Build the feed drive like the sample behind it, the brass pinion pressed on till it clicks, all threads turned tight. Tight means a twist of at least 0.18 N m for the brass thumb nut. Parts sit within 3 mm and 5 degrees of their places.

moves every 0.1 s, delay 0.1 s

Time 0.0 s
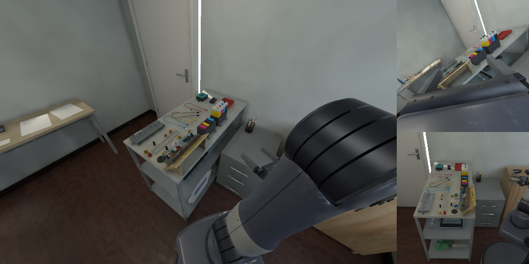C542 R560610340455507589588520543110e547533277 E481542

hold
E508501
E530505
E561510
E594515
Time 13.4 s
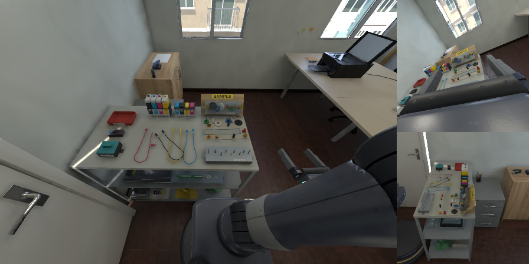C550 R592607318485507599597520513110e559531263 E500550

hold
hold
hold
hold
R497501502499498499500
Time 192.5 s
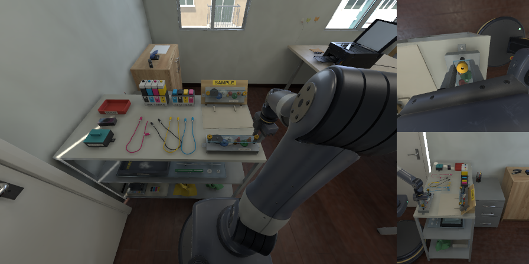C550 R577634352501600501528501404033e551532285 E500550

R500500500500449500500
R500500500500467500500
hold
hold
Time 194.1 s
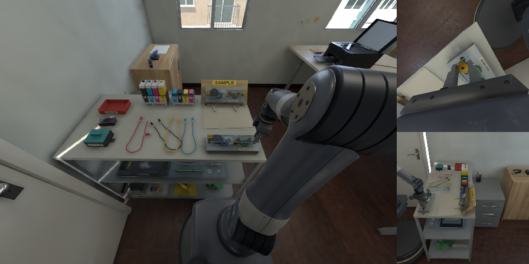C550 R577634352501600501453502412025e551532285 E500550

R501500499500556500500
R501500498500555500500
R501500498500556500500
R501500498500556500500
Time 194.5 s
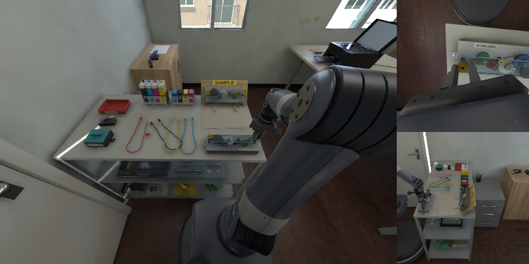C550 R577634352501600501403501476025e551532285 E500550

R501500498500556500500
R501500498500555500500
R501500498500556500500
R501500498500555500500
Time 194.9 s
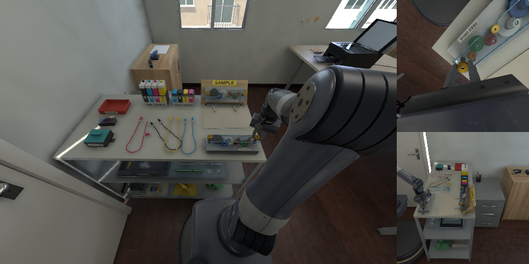C550 R577634352501600501418500557025e551532285 E500550

R501500498500555500500
R501500498500556500500
R500500499500555500500
R500500499500555500500
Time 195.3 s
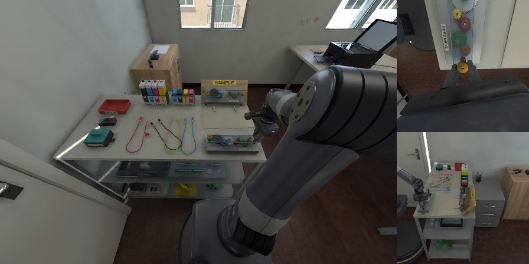C550 R577634352501600501487499599025e551532285 E500550

R500500499501555500500
R501500499501555500500
R501500499500555500500
R501500499500555500500
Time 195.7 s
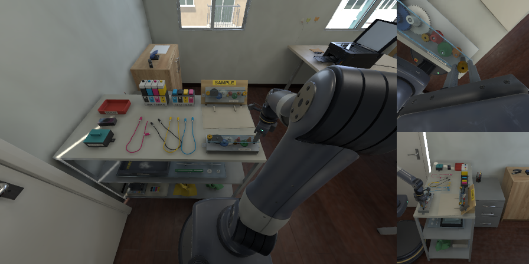C550 R577634352501600501564498577025e551532285 E500550

R501500499500556500500
R501500499500556500500
R501500499500551500500
R501500499500531500500
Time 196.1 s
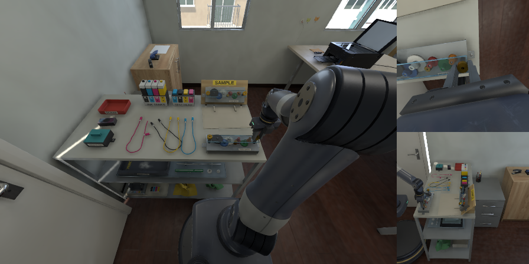C550 R577634352501600501600499503025e551532285 E500550

R501500499500511500500
hold
hold
R501500499500477500510
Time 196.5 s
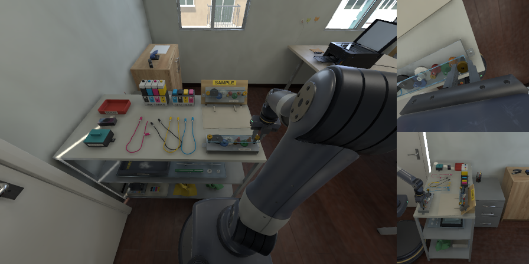C550 R577634352501600501599499485025e551532285 E500550

R501500499500453500508
R501499499500444500500
R500499500500444500500
R500500500500445500500
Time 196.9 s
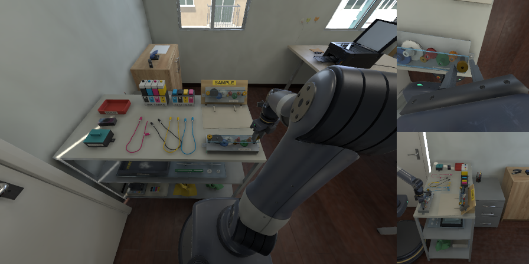C550 R578634352501600501588499548033e551532285 E500550

R500500500500444500500
R500500500500445500500
R500499500500446500500
R500499499500446500500
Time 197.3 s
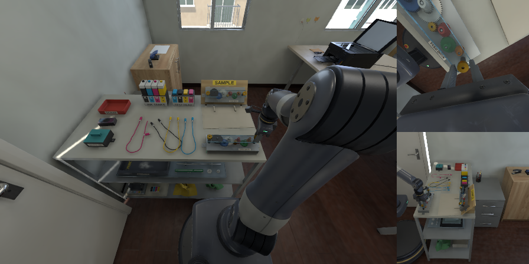C550 R577634352501600501523499597033e551532285 E500550

R500500499500445500500
R500500500500445500500
R500500500500445500500
R500500499500445500500
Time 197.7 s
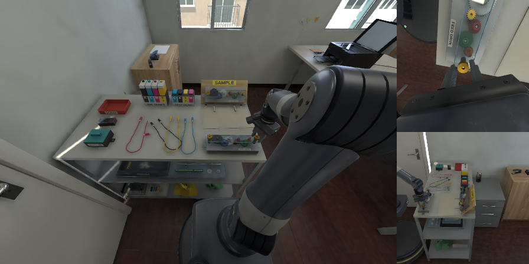C550 R577634352501600501443499582033e551532285 E500550

R501500499500445500500
R501499500500445499500
R500499500500445499500
R500500499499444500500
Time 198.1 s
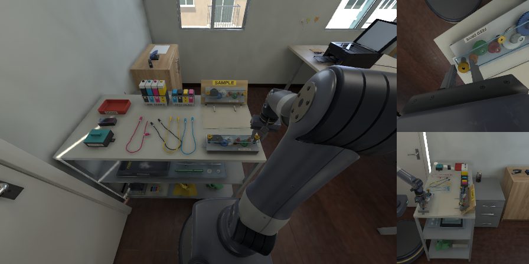C550 R578634352501600502401501513033e551532285 E500550

R500500499499446500500
R500500500500445500500
R500499500500444500500
R500500500500445500500
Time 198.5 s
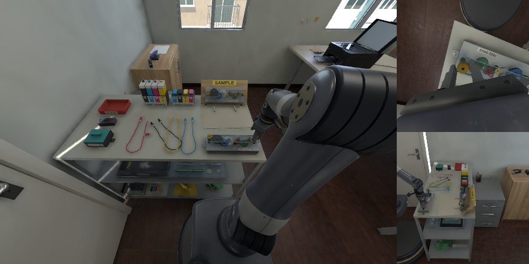C550 R577634352501600501431502428033e551532285 E500550

R500500500500445500500
R500500499500445500500
R500499499500445500500
R501499500500445500500
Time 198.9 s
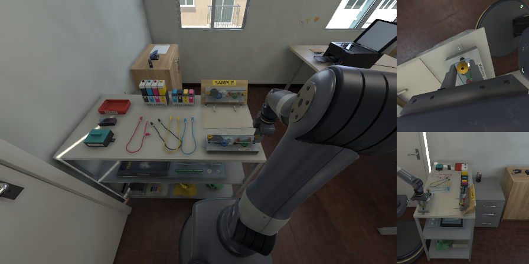C550 R577634352501600501508501400033e551532285 E500550

R501500500500445500500
R500500500500445500500
R500500500500450500500
R500499499500468500500
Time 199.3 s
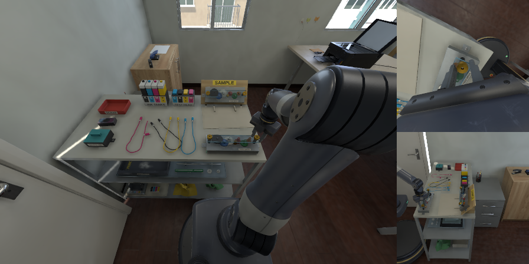C550 R577634352501600501571500430033e551533285 E500550

R500499499500488500500
hold
R500500500
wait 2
R500500500501522500467
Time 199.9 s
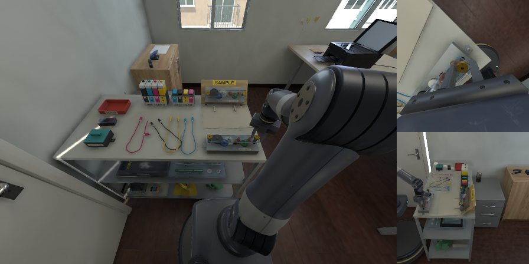C550 R577634352501600501584500445033e551532285 E500550

R500500500501545500500
R501500499500553500500
R501500499500553500500
R500500499500553500500
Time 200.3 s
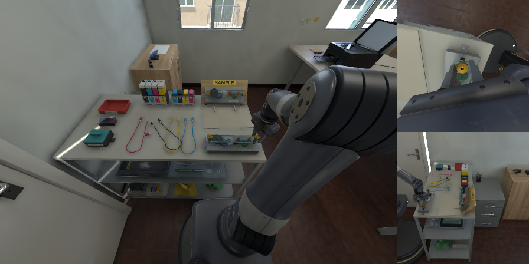C550 R578634352501600501535501407030e551532285 E500550

R500499499500553500500
R500499499500553500500
R500499499500554500500
R500499499500554501500
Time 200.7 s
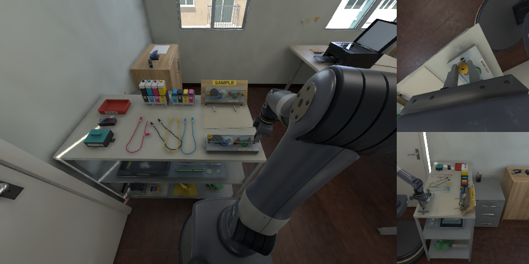C550 R578634352502600501457502410024e551532285 E500550

R500499499500553501500
R500499499500553500500
R500499500500553500500
R500499500500553500500
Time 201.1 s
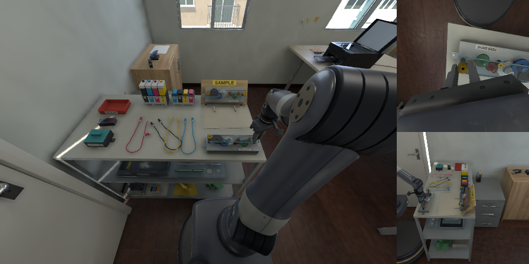C550 R577634352501600501405502469024e551532285 E500550

R501499500501552500500
R501499500501553500500
R501499500500553500500
R501499500500553500500
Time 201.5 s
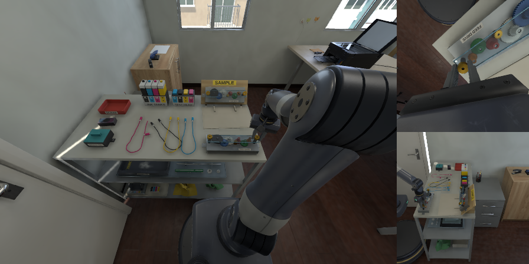C550 R577634352501600501411501546024e551532285 E500550

R501499500501553500500
R502499500501552500500
R502499499500553500500
R501499499500553500500
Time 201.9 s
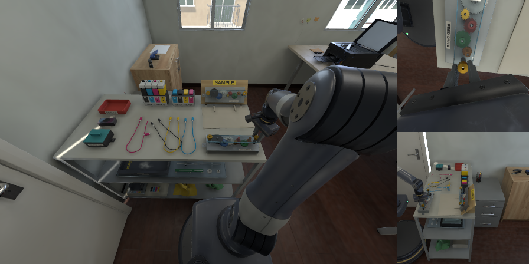C550 R577634352501600501471499596024e551532285 E500550

R501499499500553500500
R501499499500552500500
R501499499500549500500
R501499499500531500500
